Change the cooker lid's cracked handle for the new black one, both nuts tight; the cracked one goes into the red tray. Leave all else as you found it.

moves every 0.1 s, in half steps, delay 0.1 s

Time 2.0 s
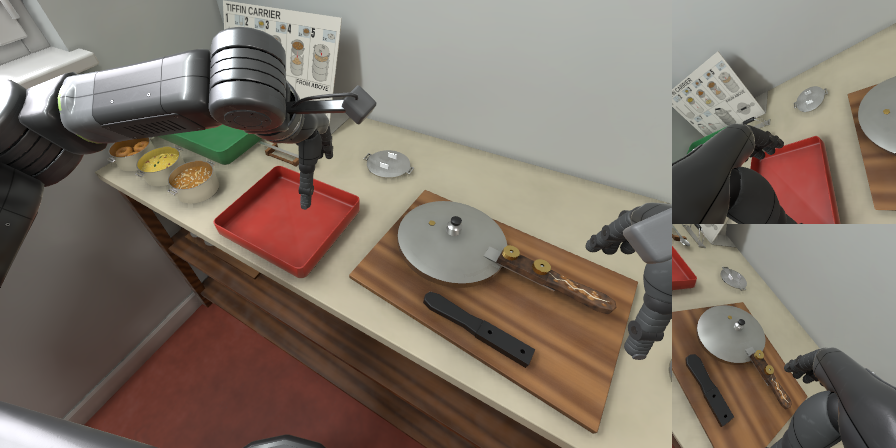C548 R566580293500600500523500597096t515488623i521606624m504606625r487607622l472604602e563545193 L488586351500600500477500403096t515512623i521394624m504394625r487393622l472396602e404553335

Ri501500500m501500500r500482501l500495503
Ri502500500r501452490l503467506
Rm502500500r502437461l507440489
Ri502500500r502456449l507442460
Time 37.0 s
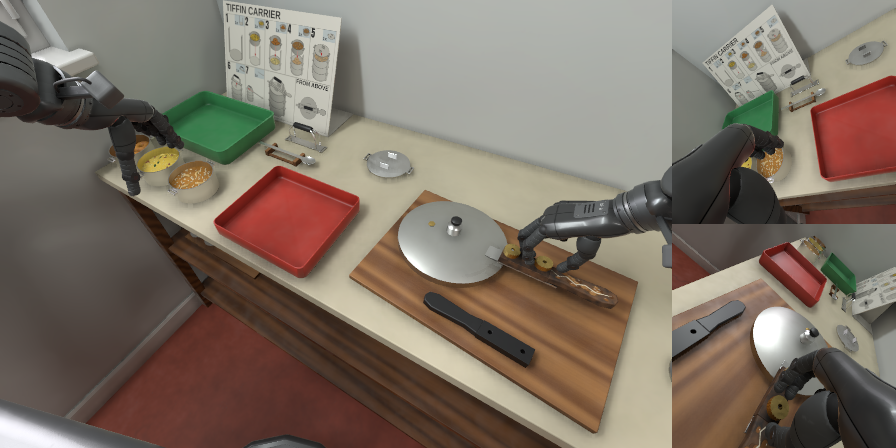C548 R583625333501600500419501559034t514522624i524571625m506571625r490541559l478540554e582574249 L424581357500600500477500403096t515512623i521394624m504394625r487393622l472396602e344562323

R496496500502598502500r500499505l500500503
R498496498502592500500r500500502
R496496498502586500500r500500502l500500502
R496496500502586500500
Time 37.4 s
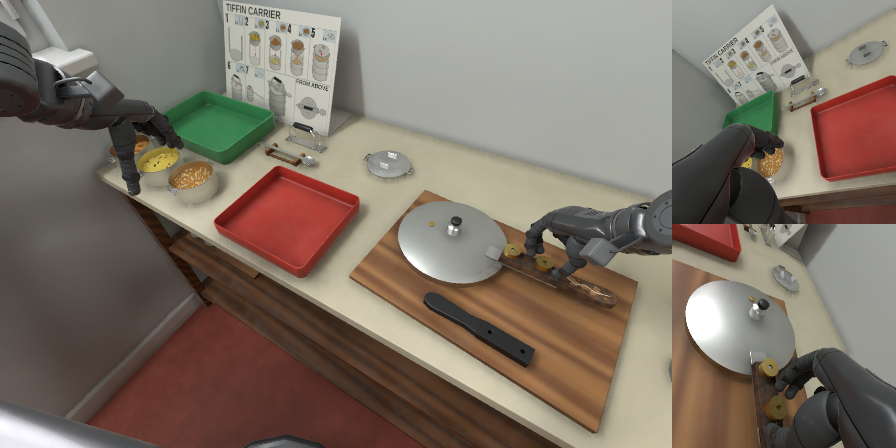C548 R583625333500600499476501597035t514522624i524572625m506572625r490540565l479539558e583575233 L423581357500600500477500403096t515512623i521394624m504394625r487393622l472396602e345562323

R498496500500586500500
R498496500500590500500
R498496500502592500500e501484530
R498498498500598500500
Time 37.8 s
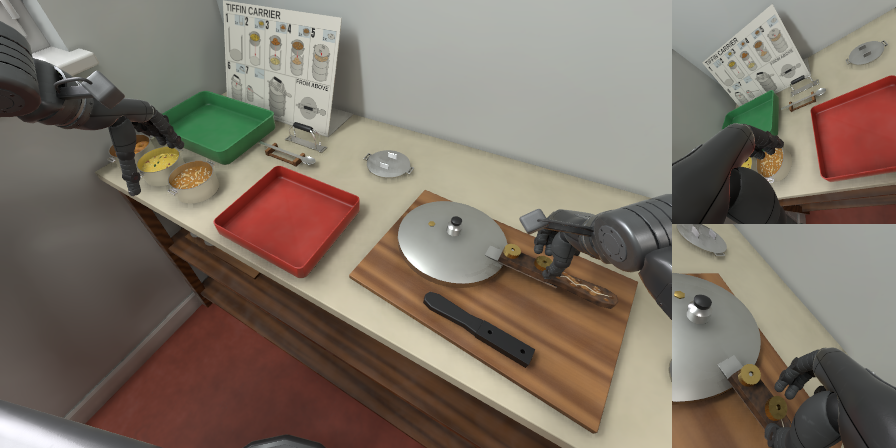C548 R582624333500600500535500594035t514522624i524572625m506572625r490540566l479539559e583575232 L424581357500600500477500403096t515512623i521394624m504394625r487393622l472396602e345562323

R498496498500606500500
R498498498500610500500e489468590
R500498500498612498500
R500496500498612498500
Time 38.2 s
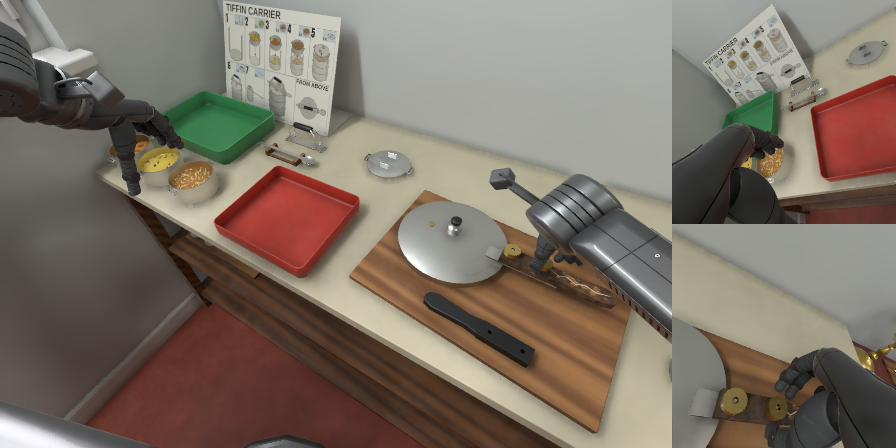C548 R582625333499600501588500547035t514522624i524572625m506572625r490540566l479539559e582570244 L424581357500600500477500403096t515512623i521394624m504394625r487393622l472396602e345562323

R498498498498614500500e468478602
R498498496498612500500
R498498496498614500500e459488593
R496502496496614502500e454482585
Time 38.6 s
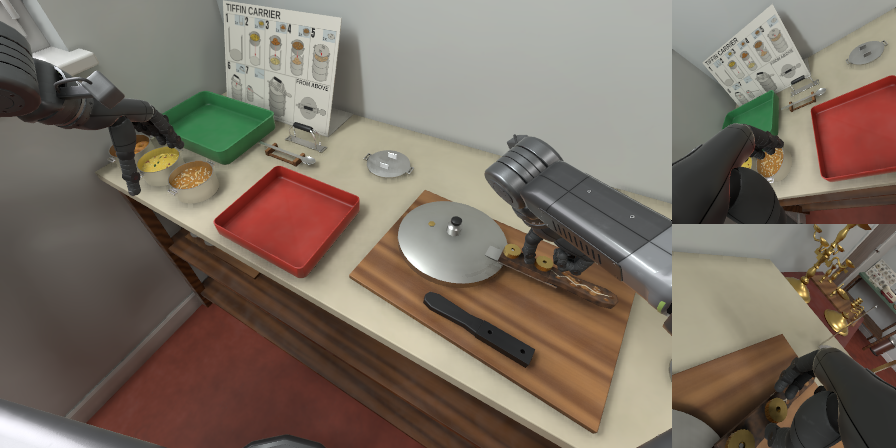C548 R583624333500600501596500472035t514522624i524572625m506572625r490540566l479539559e576566263 L423581357500600500477500403096t515512623i521394624m504394625r487393622l472396602e344562323

R498502498498612502500e454486579
R498502500498612500500e453496573
R498504498500612500500e458504562
R498500498500584500500
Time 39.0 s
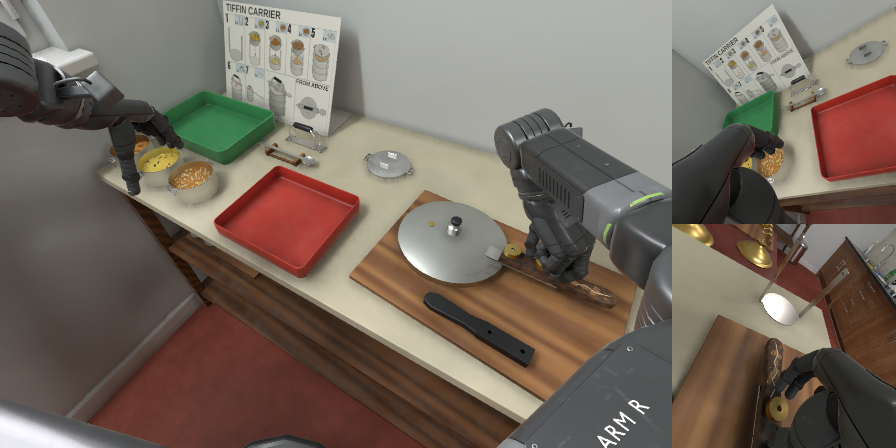C548 R582625333500600500547500412035t514522624i524572625m506572625r490540566l479539559e568564279 L423581357500600500477500403096t515512623i521394624m504394625r487393622l472396602e344562323

R500498498500542500500
R498498498500512500500e491496509
hold
hold
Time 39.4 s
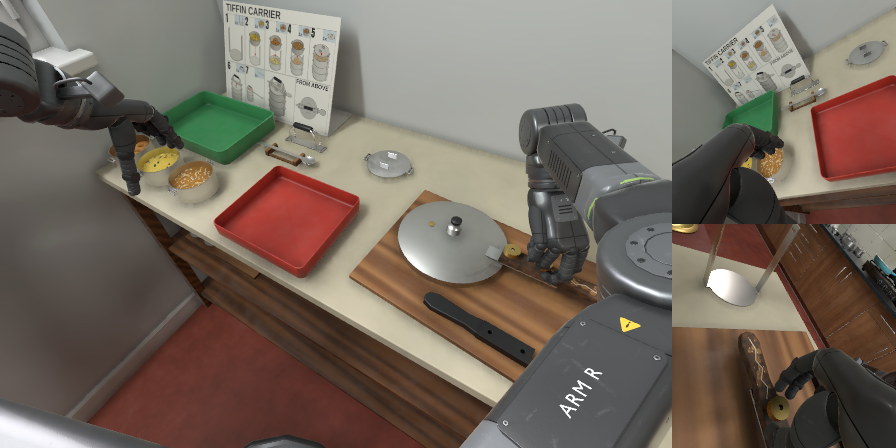C548 R582626333500600500511500401035t514522624i524572625m506572625r490540566l479539559e564565284 L423581357500600500477500403096t515512623i521394624m504394625r487393622l472396602e344562323

hold
R500498498500494500500t501504500i500497500m500497500
R502498498500492500500t501505500i500496500m500495500
R502496498500490500500i500496500
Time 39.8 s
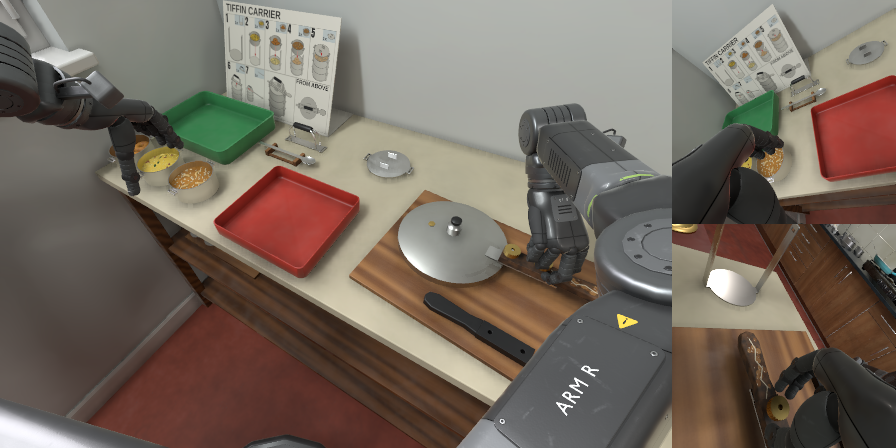C548 R582626333500600500512500401034t515522624i524571625m506571625r490540566l479539559e564564284 L423581357500600500477500403096t515512623i521394624m504394625r487393622l472396602e344562323

R500496500500490500500t500504500i500496500m500495500
R500498500500490500500t500499500i500501500m501500500
R498498498500490500500t500506499i500498500m500497499r500500499
R498498498500490500500t501513497i499494499m500494498r500500497l500500498
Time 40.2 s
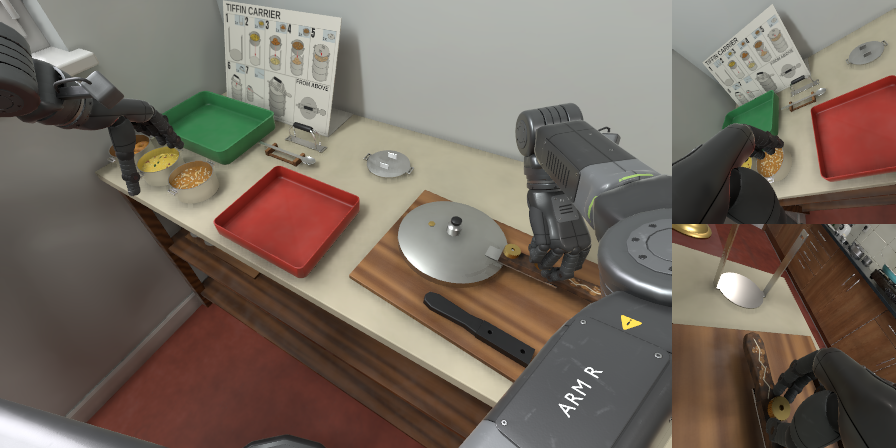C548 R583626334500600500519500402024t515527624i524567625m506566625r490540566l479539559e564564284 L423581357500600500477500403096t515512623i521394624m504394625r487393622l472396602e344562323

R500496498500484500500t502521493i499489497m499490496l501500497
R500496498500452500500r500500497
R500496496502416500500t501519494i499491498m500490497r500500497l501501498
R500496496502394500500m500490497r500500497l500500498
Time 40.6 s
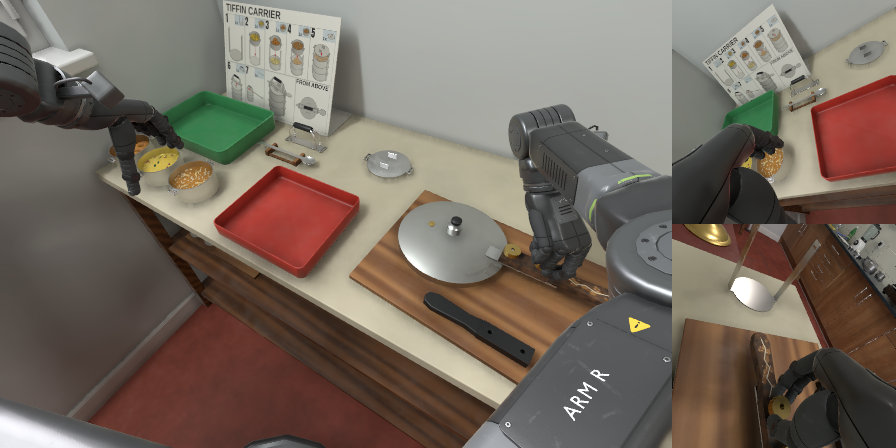C548 R583626334500600500535500406018t516531624i524564625m506564624r490540563l479540557e565562282 L423581357500600500477500403096t515512623i521394624m504394625r487393622l472396602e344562323

R500496496500390500500r500500497l500500498e532476435
R500496498500390498500t500517495i499494498m500493497r500500497l500500498
R498498498500390500500t500513496i499496498m500495498l500501498
R498498498500390500500t499509498i499498499m500497499r500501497l500501498e547530407
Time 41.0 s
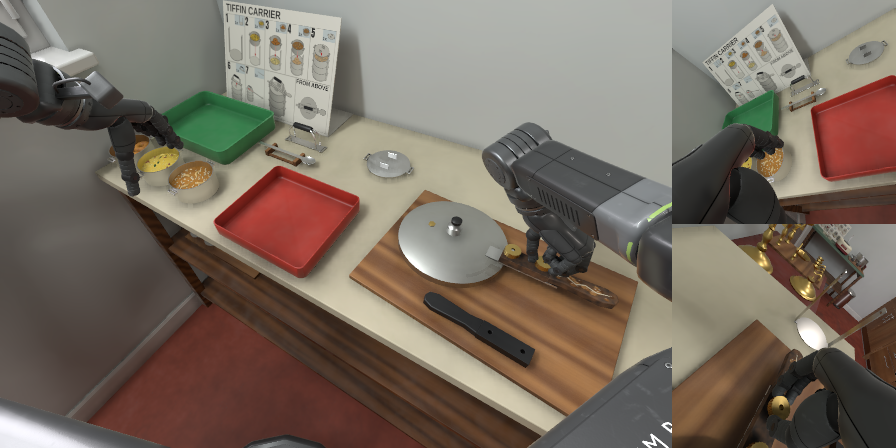C548 R583626333500600500589500455018t516530624i524563625m506563625r490540559l479540554e572558269 L423581357500600500477500403096t515512623i521394624m504394625r487393622l472396602e344562323

R500498498502390500500t499507498i499499499l500501498
R502496498502390500500i500498499l500501498
R500496498502390500500t499509498r499501499
R500498498500390500500t499511497i500496499m500495498
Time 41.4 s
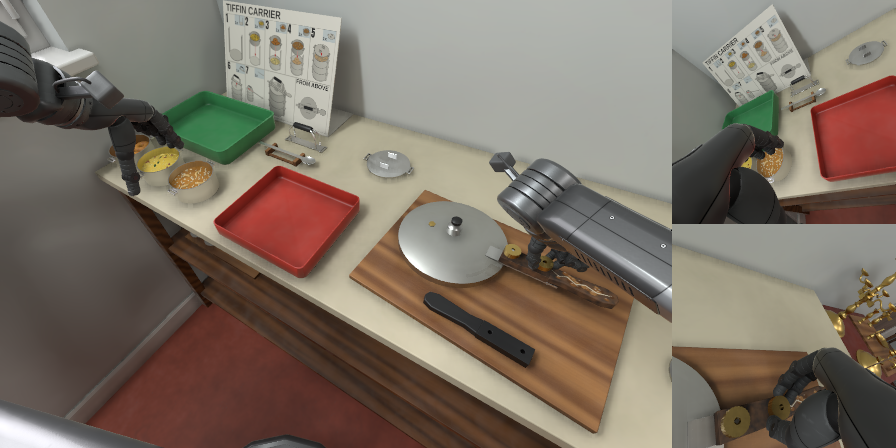C548 R582626333500600500595500530020t516529624i523564625m506564625r491541557l478541552e580564250 L423581357500600500477500403096t515512623i521394624m504394625r487393622l472396602e344562323

R500498498502390500500t499514496i499495499m500494497r499502499
R500496498502398500500
R500496498502406502500i499494499m500493498
R502496500502414502500
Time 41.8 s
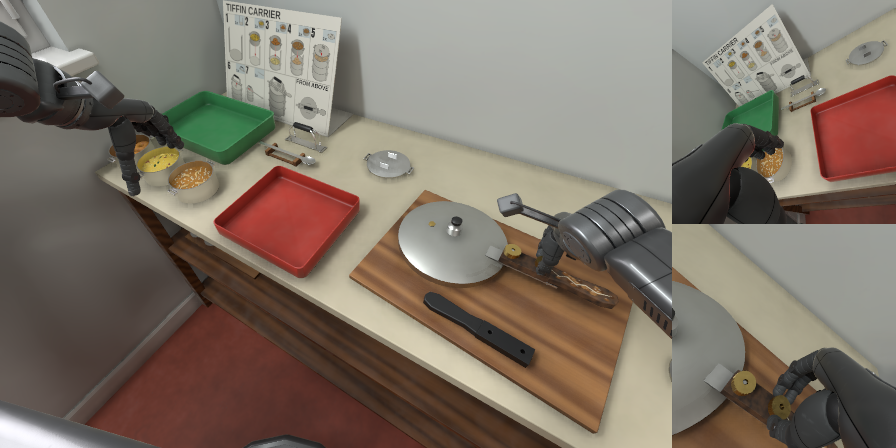C548 R582626333501600499548500588019t516530624i524564625m506564625r490543556l478542551e583572234 L424581357500600500477500403096t515512623i521394624m504394625r487393622l472396602e344562323

R502496500502418502500
R500496500500418500500t499511497i499496499m500494498
R500496500500416500500t499509498m500495498
R500496500500414502500t499508498i499497499
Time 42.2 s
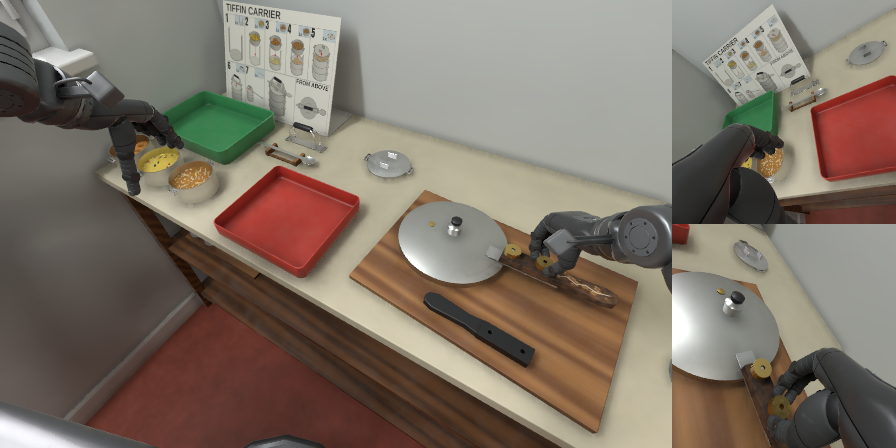C548 R582626333501600500491501600018t515530624i524564625m506564625r490543556l478542551e583574232 L423581357500600500477500403096t515512623i521394624m504394625r487393622l472396602e344562323

R500498500500410502500t499507498m500496498
R500498500500402502500t498506498i500498499e494512583
R498498500500394502500
R498498500498388502500t499508498i500496499m500495498
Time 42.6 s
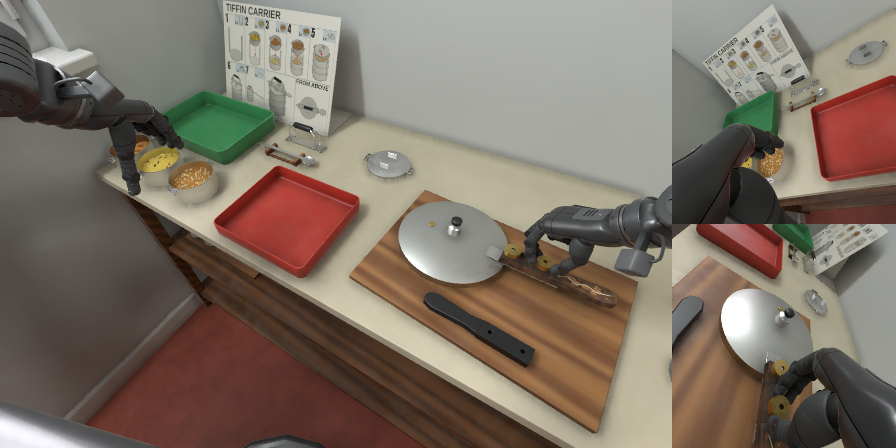C548 R583626333502600500434501575019t515530624i523564625m506564625r490543556l478542551e582574242 L423581357500600500477500403096t515512623i521394624m504394625r487393622l472396602e345562323

R496496500498388502500t499512497i499495499m500493498e462496624
R496498498498390502500t500516495i499493498m500491497
R494496499498406502500e451492611
R494496499498444500500t500513496m500492497
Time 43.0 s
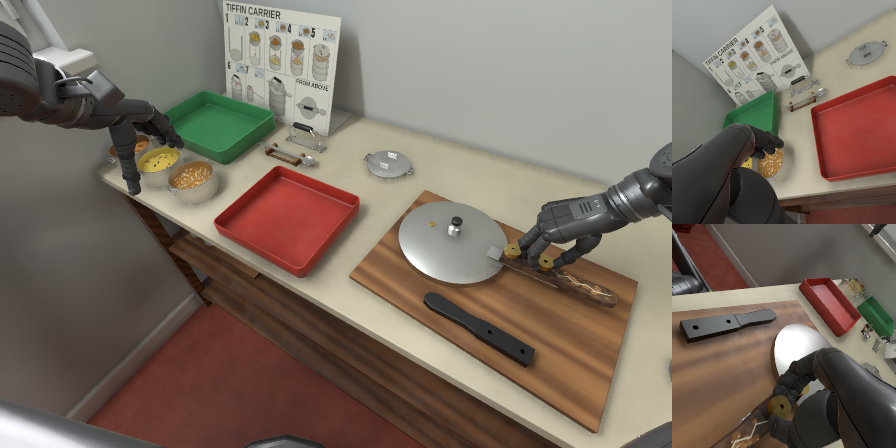C548 R583626333501600501400500507018t515530624i524564625m506564625r490543556l478542551e576575265 L424581357500600500477500403096t515512623i521394624m504394625r487393622l472396602e344561323

Ri499496499
Rt500512497m500494498
hold
Rt500511497i500497499m500495498
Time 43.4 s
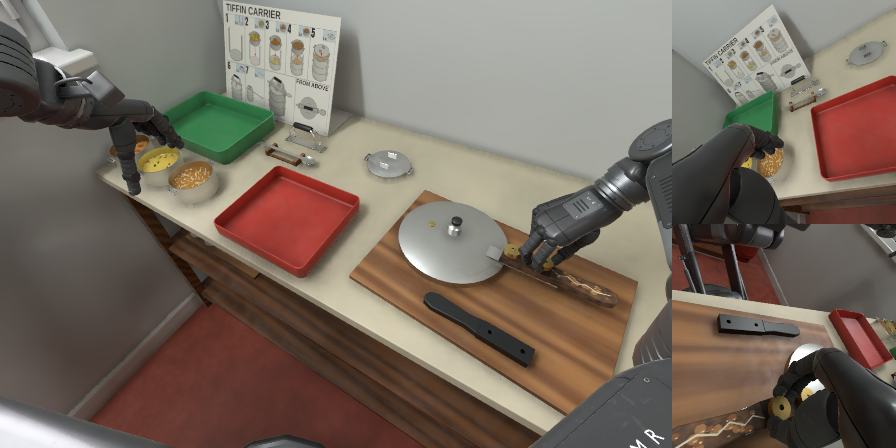C548 R583626333500600501401500483018t515530624i523563625m506563625r490543556l478542551e573574273 L424581357500600500477500403096t515512623i521394624m504394625r487393622l472396602e345562323

Rt500511497i500497500
Rt500506499i500498500m500497499
R496496498500504500500t500501500i499500500m500499500
R496496498500508500500t500499500i499501499m500501500
R498496498500510500500t500499500i500502500m500502500
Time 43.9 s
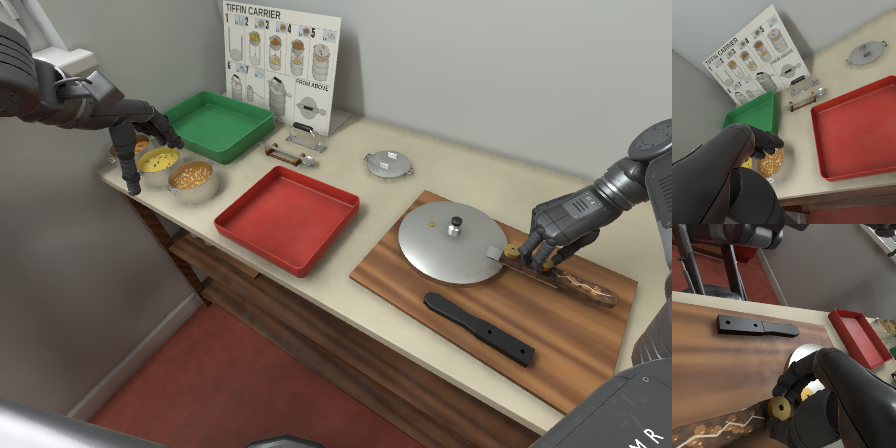C548 R583625333500600500401500484020t515528625i524563625m506564625r490543556l478542551e573574273 L424581357500600500477500403096t515512623i521394624m504394625r487393622l472396602e344562323

R498496498500526500500t500499500i500503500m500503500
R500494500500562500500t500498500i500503500m500503500
R500492498500594500500t500494499i500506500m500506500r500498502l500499502
R500488496502610500500r500499504l501497503e540494377
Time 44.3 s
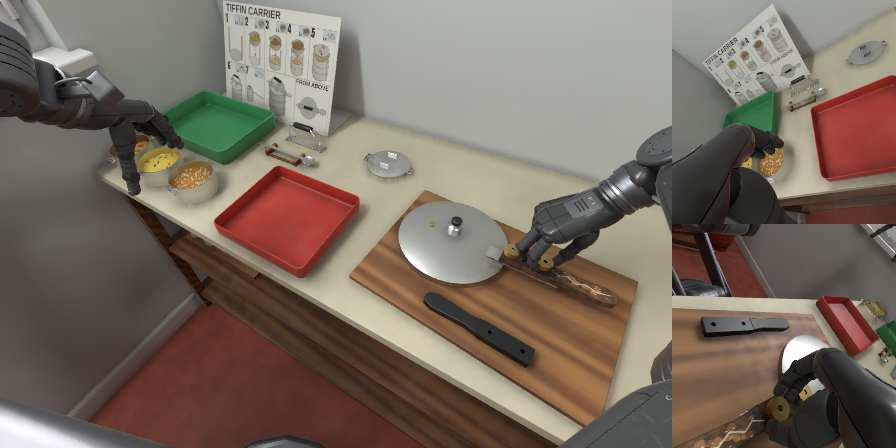C548 R583625334501600500400501505025t515526625i523566625m506567625r490543556l478542551e576574267 L423581357500600500477500403096t515512623i521394624m504394625r487393622l472396602e344562323

R498490496502612500500t500497500r501497505l501498505
R498492498502610502500r500499506l500499503
R496496500502606502500l500500502
R496496500502598500500i500501500r500500504l500500502
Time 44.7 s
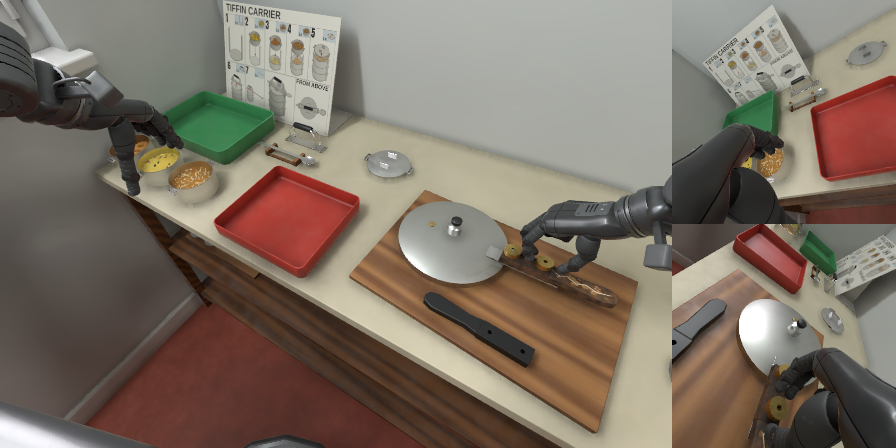C548 R583624333501600499432501573035t515522624i523571625m506571625r490540561l478539555e582574244 L424581357500600500477500403096t515512623i521394624m504394625r487393622l472396602e344562323

R496496498502590500500
R498496498502586500500r500500502l501500502
R498496498502586500500l501500502
R498496500502588500500r500500501
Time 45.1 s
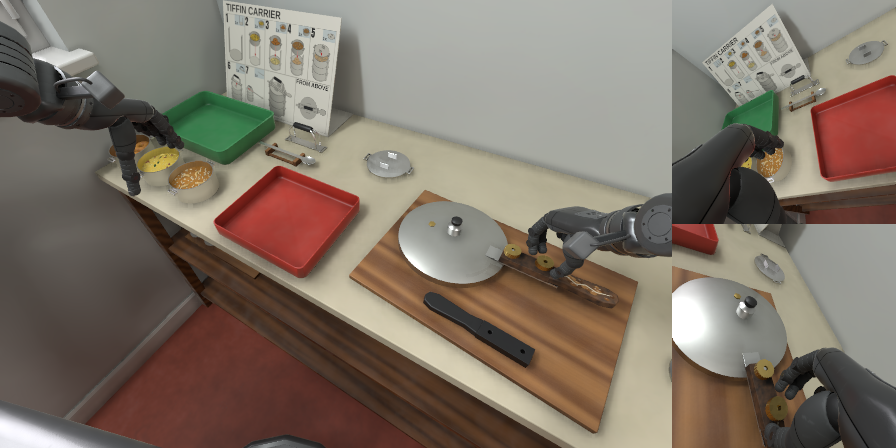C548 R583624333500600499490501599035t515522624i523572625m506571625r490540565l478539558e583575232 L423581357500600500477500403096t515512623i521394624m504394625r487393622l472396602e344562323

R498498500502590500500e501490512
R498498500500592500500l500500501
R498496500500598500500
R498498498500606500500e495472573
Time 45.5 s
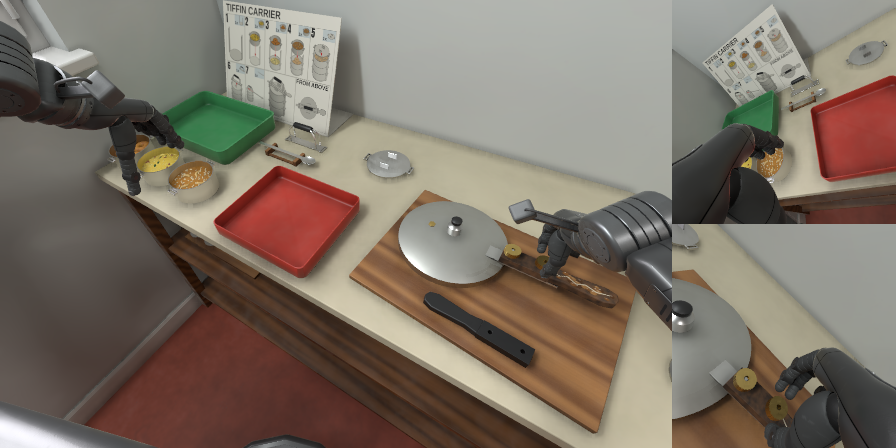C548 R583624333500600500550500587035t515522624i523572625m506571625r490540566l479539559e583574233 L424581357500600500477500403096t515512623i521394624m504394625r487393622l472396602e344561323

R498496500500610500500
R500496500498612498500
R500498498498614500500e474470603
R498498496498614500500
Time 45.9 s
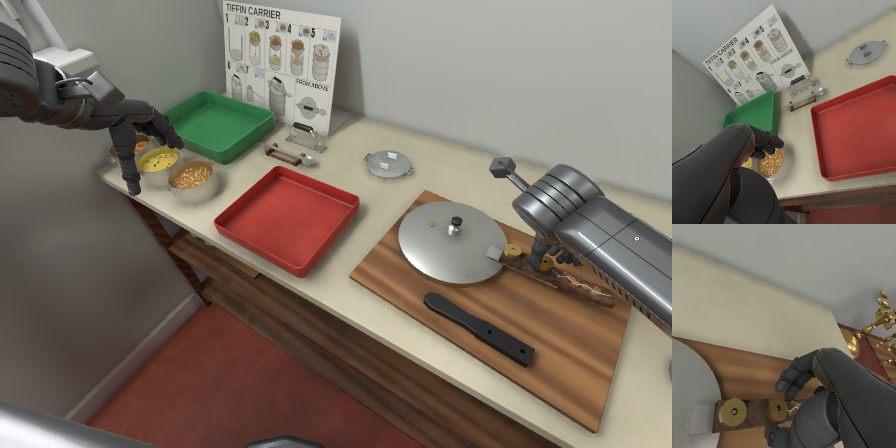C548 R583624333500600501595500530035t515522624i523572625m506571625r490540566l479539560e581569249 L423581357500600500477500403096t515512623i521394624m504394625r487393622l472396602e344562323

R498496498498614500500
R496498498496614500500e459492593
R496500498496614502500e454484585
R498502498498612500500e452482579
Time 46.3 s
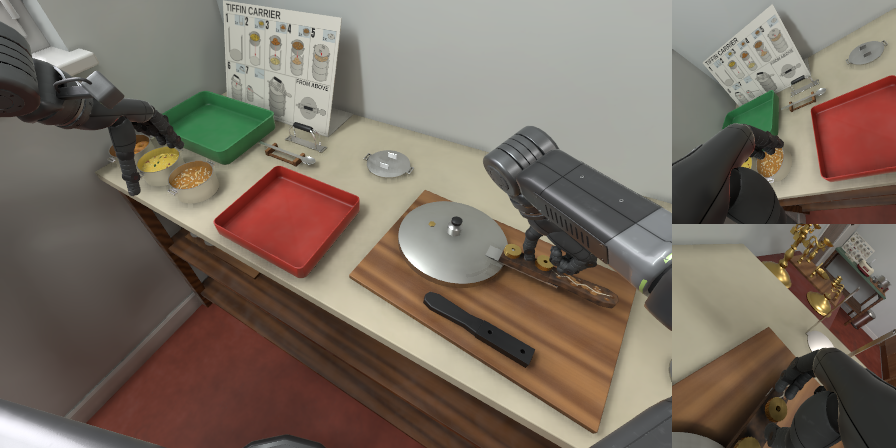C548 R583624333500600501588501453035t515522624i523572625m506571625r490540566l479539560e574566268 L423581357500600500477500403096t515512623i521394624m504394625r487393622l472396602e345562323

R500502498500612500500e455490569
R500504498500612500500e456500563
R498502498500586500500
R498498498500542500500
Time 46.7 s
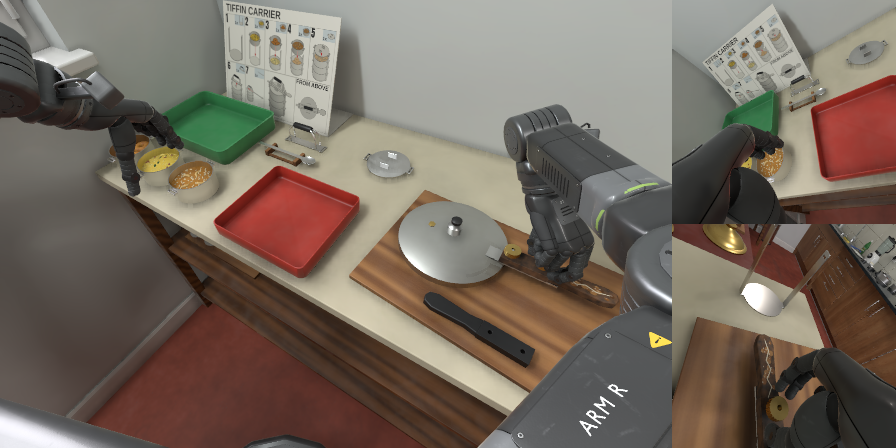C548 R583625333500600500529500404035t515522624i523572625m506571625r490540566l479539560e565564282 L423581357500600500477500403096t515512623i521394624m504394625r487393622l472396602e344562323

hold
hold
hold
R500498500500496500500t500504500i500498500m500497500
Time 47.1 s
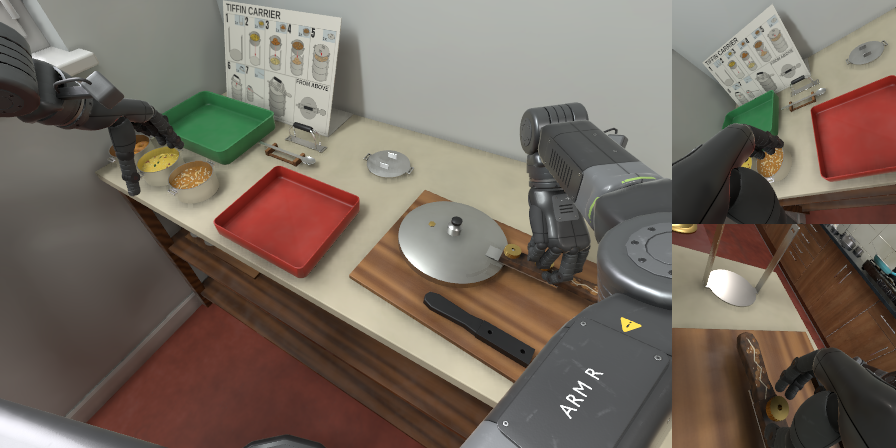C548 R582625333500600500511500401035t515522624i523572625m506571625r490540566l479539560e564565284 L423581357500600500477500403096t515512623i521394624m504394625r487393622l472396602e344562323

R500498500500492500500t500505500i500497501m500495500
R500498500500490500500t500505500e496492502
R500498498500490500500t500505500i500496500m501495500
R500498498500490500500t500501500m501499500
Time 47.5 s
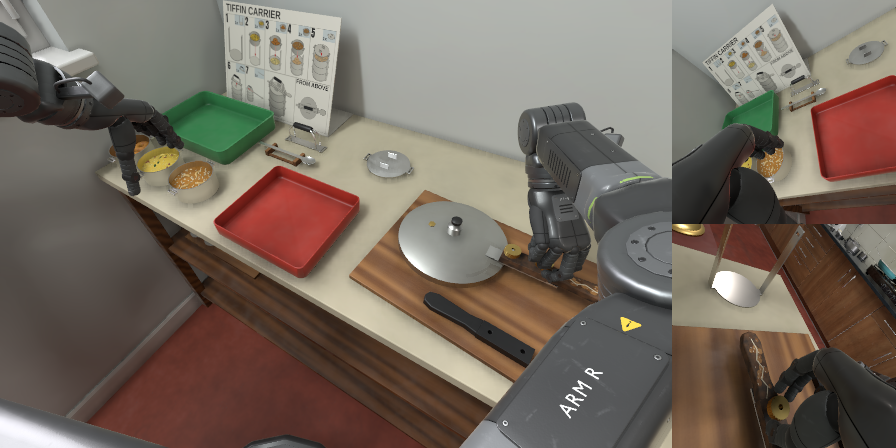C548 R583626334500600500515500401027t515526624i523570626m506567625r490540566l479539560e564564284 L423581357500600500477500403096t515512623i521394624m504394625r487393622l472396602e344562323

R500498498500490500500t501505499i500496499m500498499r500500499l500500499
R500498498500490500500t501513496i500493498m499494497r500500497l500500498
R500498498500484500500t502521493i499490497m499491496l501500497
R500496498500452498500m500491497r500500497
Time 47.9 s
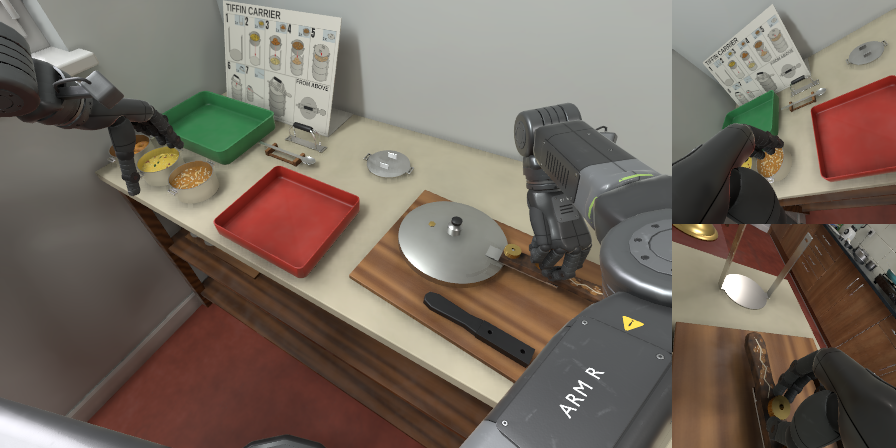C548 R583626334500600500522500402020t515529624i523565625m506565625r490540565l478539559e564563284 L423581357500600500477500403096t515512623i521394624m504394625r487393622l472396602e344562323

R500496496502416498500r500500497l501501497
R500496496500394500500m500491497r500500497e531470445
R500496496500390500500r500500497l500500498
R500496498500390500500r500500497l500500498
